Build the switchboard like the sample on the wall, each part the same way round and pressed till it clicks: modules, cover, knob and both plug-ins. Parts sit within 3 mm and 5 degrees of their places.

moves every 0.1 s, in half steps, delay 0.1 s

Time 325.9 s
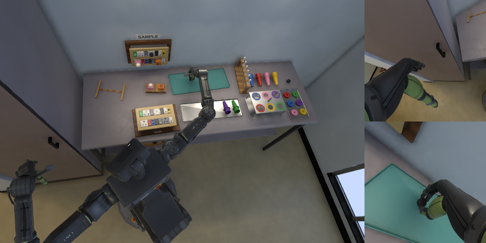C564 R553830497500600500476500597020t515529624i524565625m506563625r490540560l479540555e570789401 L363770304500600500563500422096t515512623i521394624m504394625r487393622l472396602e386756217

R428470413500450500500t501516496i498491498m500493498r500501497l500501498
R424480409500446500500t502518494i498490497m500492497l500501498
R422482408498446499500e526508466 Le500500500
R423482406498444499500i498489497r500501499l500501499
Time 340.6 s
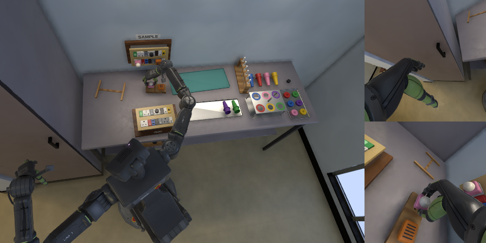C564 R479826477500600500400500495037t515520624i524572625m506573625r490540560l479540554e540789419 L363770304500600500563499422096t515512623i521394624m504394625r487393622l472396602e386756217

R502460413
R504478401
R503488403r499501499l500501499
R501492420
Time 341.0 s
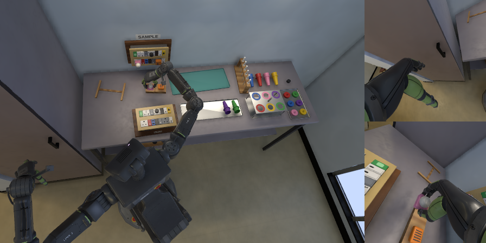C564 R480816461500600501400500495037t514520624i524572625m506573625r491541557l479541552e553786413 L363770304500600500563500422096t515512623i521394624m504394625r487393622l472396602e386756217

R500494444
R500498470t506547478r500502499
hold
hold
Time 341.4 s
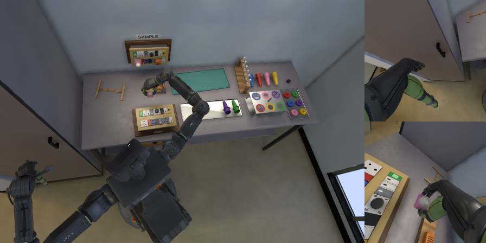C564 R480815448500600501400500495037t514520624i524572625m506573625r490542556l478542551e560787409 L363770303500600500563500422096t515512623i521394624m504394625r487393622l472396602e386756217

hold
hold
hold
R497490480500482500500
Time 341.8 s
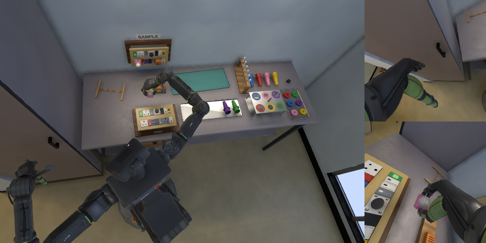C564 R480815448500600500400500495037t515520624i524572625m506573625r490543556l478542551e560787409 L363770303500600500563500422096t515512623i521394624m504394625r487393622l472396602e386756217

R493484461500460500500
R491482444500442500500
R490486432500430500500
R488490424500422500500e472490515
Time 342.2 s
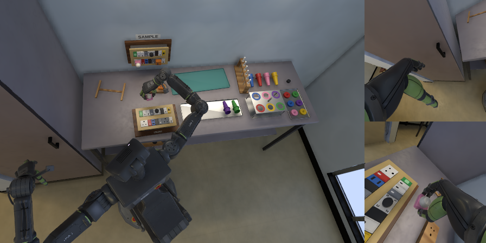C564 R479812439500600500407500463037t515520624i524572625m506573625r490543556l478542551e558786410 L363770303500600500563500422096t515512623i521394624m504394625r487393622l472396602e386756217

R489492422498420499500e465494520
R489492422499420497500e457498523
R489496422501420498500e458498521
R489498422500422500500e453496521
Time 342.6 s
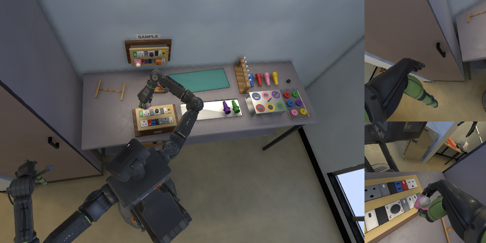C564 R476811422500600500444500417037t515520624i524572625m506573625r490543556l478542551e551786414 L363770303500600500563500422096t515512623i521394624m504394625r487393622l472396602e386756217

R489498422498422499500e449496521
R490502425498422499500
R490510427498426499500
R492528446500446500500
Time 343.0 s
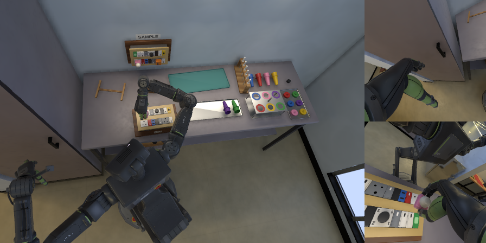C564 R474811406500600500499500400037t515520624i524572625m506573625r490543556l478542551e540785419 L363770303500600500563500422096t515512623i521394624m504394625r487393622l472396602e386756217

R496540469500468500500t507547478i496473491
R500530487498486499500
hold
hold
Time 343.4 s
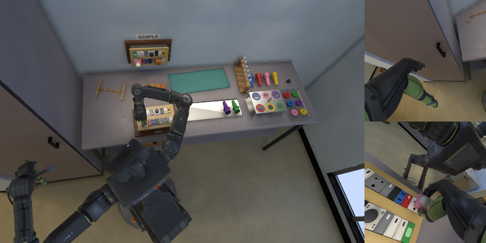C564 R473817399500600500521500402037t516520624i523573625m505572625r490543556l478542551e535788420 L363770303500600500563500422096t515512623i521394624m504394625r487393622l472396602e386756217

hold
hold
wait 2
R501500503
Rt504547479
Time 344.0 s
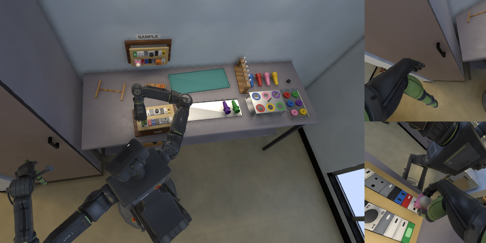C564 R473817399500600499521499402037t516520624i522573625m505572625r490543556l478542551e535788420 L363770303500600500563500422096t515512623i521394624m504394625r487393622l472396602e386756217

hold
hold
Re501482498
R500498500502500501500e506464497
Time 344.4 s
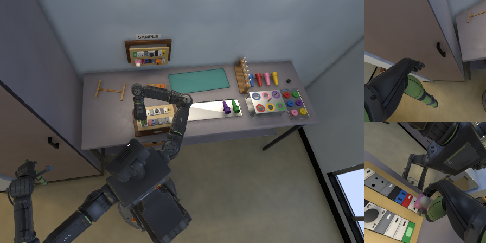C564 R473818400500600499521499402037t515520624i522573625m505572625r490543556l478542551e535788420 L363770303500600500563500422096t515512623i521394624m504394625r487393622l472396602e386756217

Re507456495
Re505454494
Re504456493
Re505454491
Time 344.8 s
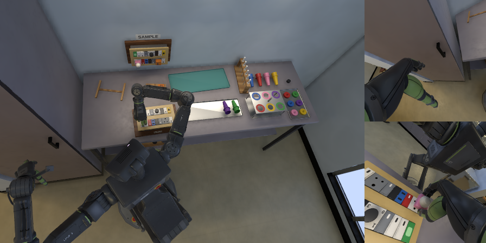C564 R473818400500600500520500402037t515520624i522573625m505572625r490543556l478542551e536779419 L363770303500600500563500422096t515512623i521394624m504394625r487393622l472396602e386756217

Re503456490
R502498501e501454489
Re499454488
Re496452487
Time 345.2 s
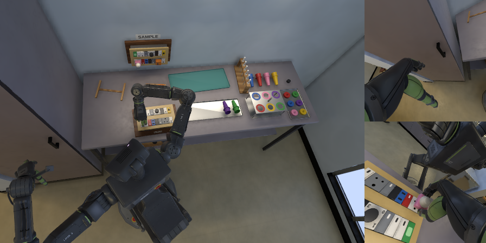C564 R473818400500600500520500402037t515520624i522573625m505572625r490543556l478542551e537770417 L363770303500600500563500422096t515512623i521394624m504394625r487393622l472396602e386756217

Re492452485
Re491450482
Rt503547479e490448481
Re486448479
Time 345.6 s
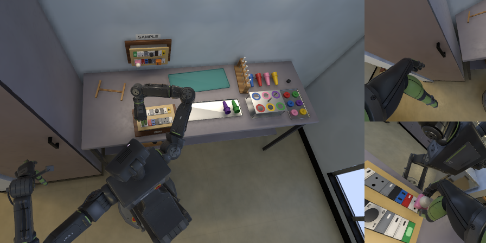C564 R473818400500600499520500402037t515520624i522573625m505572625r490543556l478542551e536759414 L363770303500600500563500422096t515512623i521394624m504394625r487393622l472396602e386756217

Re481446476
R502498501501498498500e479448476
Re483460480
R501498503502500501500
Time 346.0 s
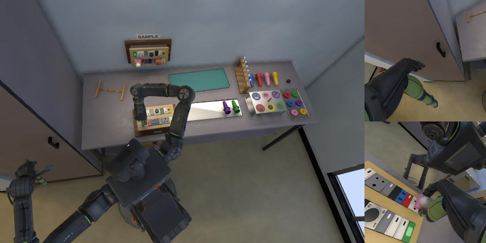C564 R473818400500600500521500402037t513521624i522573625m505573625r490543556l478542551e533748409 L363770303500600500563500422096t515512623i521394624m504394625r487393622l472396602e386756217

hold
R502500501
hold
hold
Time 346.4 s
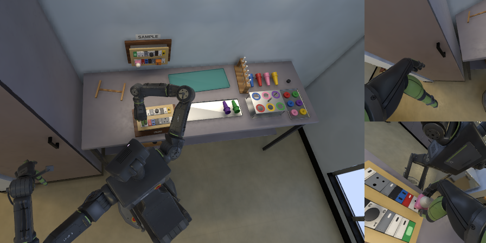C564 R473818400500600500521500402037t513521624i522573625m505573625r490543556l478542551e532746408 L363770303500600500563500422096t515512623i521394624m504394625r487393622l472396602e386756217

R501504498498502499500
R500510496496502498500
R501512498e503518511
R500510500e505522512
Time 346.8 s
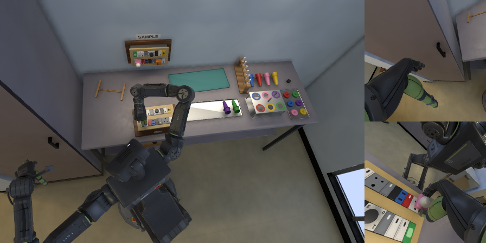C564 R473819399501600499520499402037t513521624i522573625m505573625r490543556l478542551e532746408 L363770303500600500563500422096t515512623i521394624m504394625r487393622l472396602e386756217

hold
hold
hold
hold
hold
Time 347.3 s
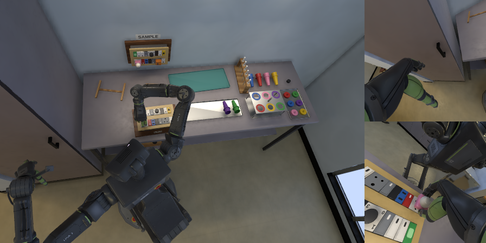C564 R473820399501600499520499402037t513521624i522573625m505573625r490543556l478542551e532749410 L363770303500600500563500422096t515512623i521394624m504394625r487393622l472396602e386756217

R502500501
R503500499e504508505
R503502499e505512507
R501506498e503512506
R500510500
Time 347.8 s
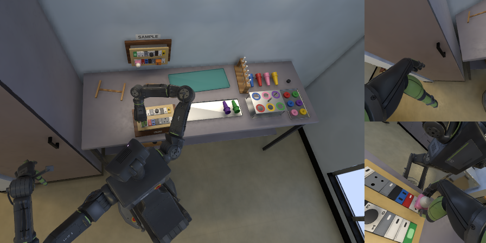C564 R473820399501600499520499402037t513521624i522573625m505573625r490543556l478542551e533750411 L363770303500600500563500422096t515512623i521394624m504394625r487393622l472396602e386756217

R502510501
R502512501t507547479
R500512500
R500512500e501516507
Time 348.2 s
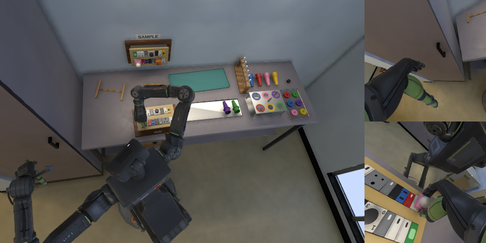C564 R473823399501600499520499402037t513520624i522572625m505573625r490543556l478542551e533752411 L363770303500600500563500422096t515512623i521394624m504394625r487393622l472396602e386756217

R501512498e504520509
R503510499
hold
R500498500
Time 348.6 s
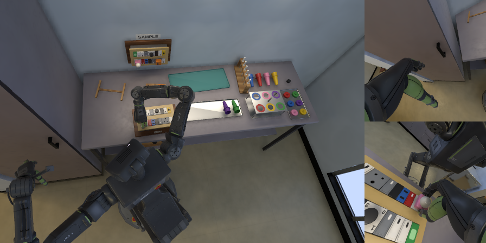C564 R473824399500600499520499402037t514520624i523572625m505573625r490543556l478542551e533755413 L363770303500600500563500422096t515512623i521394624m504394625r487393622l472396602e386756217

hold
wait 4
R501500498
R501500498498500499500e502512505
R501506498e503520508
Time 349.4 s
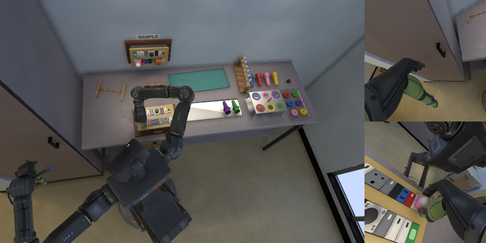C564 R473824399501600499520499402037t514520624i523572625m505572625r490543556l478542551e533755413 L363770303500600500563500422096t515512623i521394624m504394625r487393622l472396602e386756217

R501512498e503520508
R501516498e503518508
R501520498e503520508
R503524499e503522508
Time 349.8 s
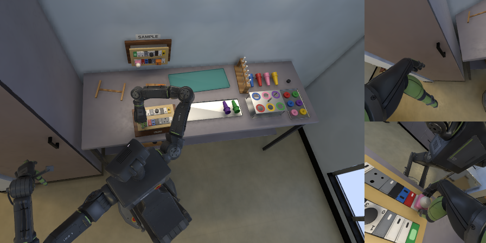C564 R473825399501600499520499402037t514520624i523572625m505572625r490543556l478542551e534758414 L363770303500600500563500422096t515512623i521394624m504394625r487393622l472396602e386756217

R503524499i498475492m500477491e503522508
R501526498e500522509
R501530498e500522509
R502532501
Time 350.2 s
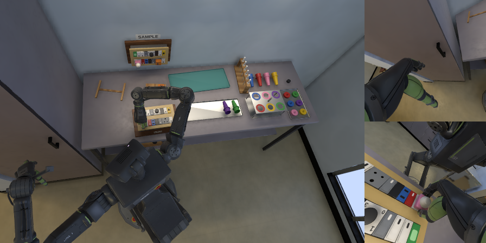C564 R473826399500600499520499402037t514519624i523571625m506571624r490543556l478542551e535761415 L363770303500600500563500422096t515512623i521394624m504394625r487393622l472396602e386756217

R502530501
hold
hold
R502516501t503527493i499487497m499488496e502516505
R500502500t499500500i500499500m500499500e503522506
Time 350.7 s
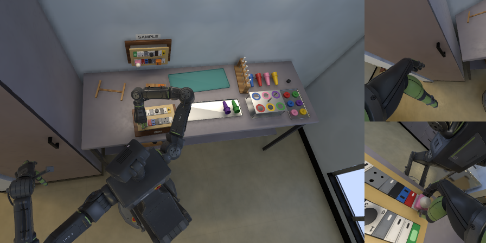C564 R473826399500600500520500402037t514519624i523571625m506571624r490543556l478542551e535762415 L363770303500600500563500422096t515512623i521394624m504394625r487393622l472396602e386756217

R500500500t500498500i500502500m500502500e503520506
R500498500t500497500i500504500m500504500e504516505
R500476500t500492499i500509500m500509500r500499502l500499502e504508502
R504450502498504499500t501494500i500508500m500508501r500497503l500498504e511496497
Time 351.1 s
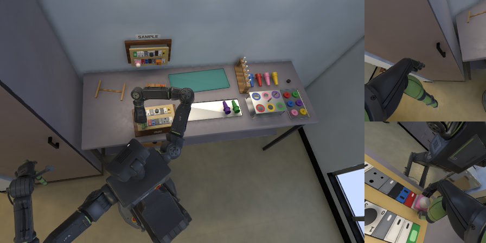C564 R473826399501600499520499402043t514515624i523573625m506573624r490543556l478542551e536766416 L363770303500600500563500422096t515512623i521394624m504394625r487393622l472396602e386756217

R517436515500522500500t501498500i500504500m500504500r500499505l500499503e534490486
R532438530500542500500t501502500r500499503l501498503e561496478
R545460544500558500500t500503500m500499500r500500502l501498503
R550484551500568500500r500500502l501499503
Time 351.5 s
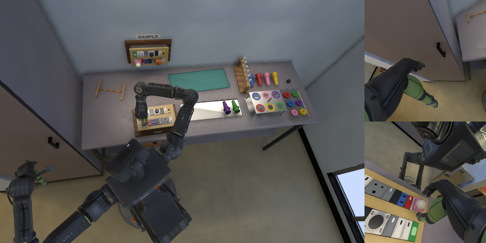C564 R476814402501600499504499400054t515511624i523580625m506580625r490541561l478540555e543765414 L363770303501600500563500422096t515512623i521394624m504394625r487393622l472396602e386756217

R550496555500574500500m500500501r500500502
R550498555500574500500r500500502
R544500554501572498500r500500502l500500501
R541500555501574498500r500500502l500500501
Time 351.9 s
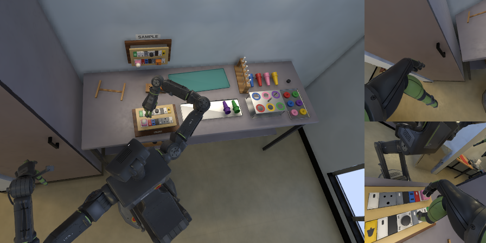C564 R487812413500600498453498412053t515513624i523580625m506580625r490541563l479539558e561774407 L363770303500600500563500422096t515512623i521394624m504394625r487393622l472396602e386756217

R536498557501574498500r500500502
R535498559501574498500
R532498560500574500500
R529500558500572500500
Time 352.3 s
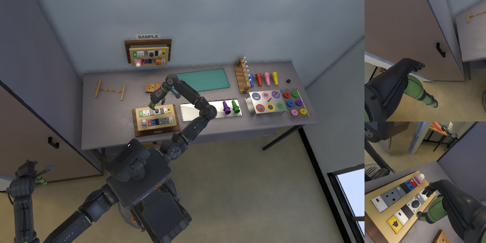C564 R495812425501600498413500450053t515513624i523580625m506580626r490541565l478539559e571784400 L363770303500600500563500422096t515512623i521394624m504394625r487393622l472396602e386756217

R523500559501572498500
R519500559501572498500
R515500562503572499500
R509500565503574499500
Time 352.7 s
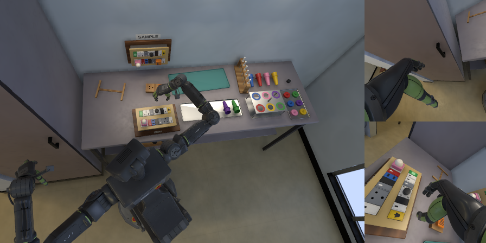C564 R501812438500600498400500503053t515513624i523580625m506580626r490541565l478539559e576789395 L363770303500600500563500422096t515512623i521394624m504394625r487393622l472396602e386756217

R504502565501574498500
R499504567501574498500
R494506569501572498500
R488508570501572498500
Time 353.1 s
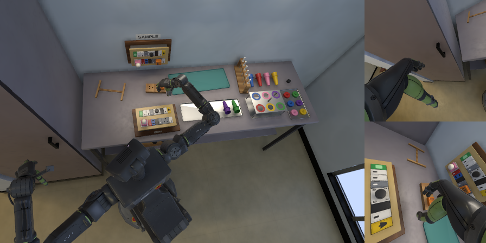C564 R503813451500600498413501549053t515513624i523580625m506580626r490541565l478539559e576789395 L363770303500600500563500422096t515512623i521394624m504394625r487393622l472396602e386756217

R486508571503574499500e469462529 Le499500502
R484510570503574499500
R486512571503574499500
R486524565501568498500
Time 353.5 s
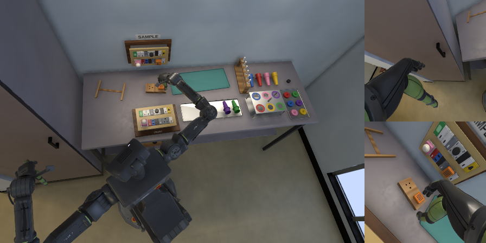C564 R500815468500600499458501591053t515513624i523580625m506580626r490541565l478539559e570782401 L363770303500600500563500422096t515512623i521394624m504394625r487393622l472396602e386756217

R489538546501548498500
R492546525501526498500
R497532510501512498500
R499510502
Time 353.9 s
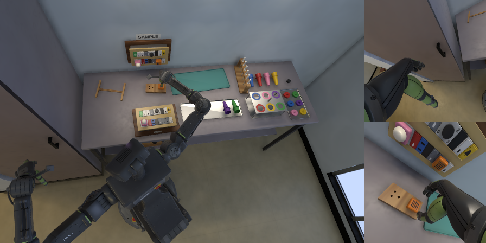C564 R498823479500600499493501600052t515513624i523580625m506580626r490541565l478539559e561776407 L363770304500600500563500422096t515512623i521394624m504394625r487393622l472396602e386756217

hold
hold
hold
hold
hold
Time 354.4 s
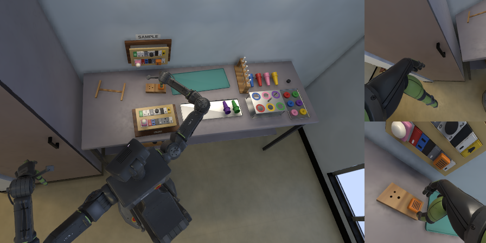C564 R498824479501600499495501600052t515513624i523580625m506580626r490541565l478539559e560776408 L363770303500600500563500422096t515512623i521394624m504394625r487393622l472396602e386756217

hold
R499498497
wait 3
R498524499
R497546496
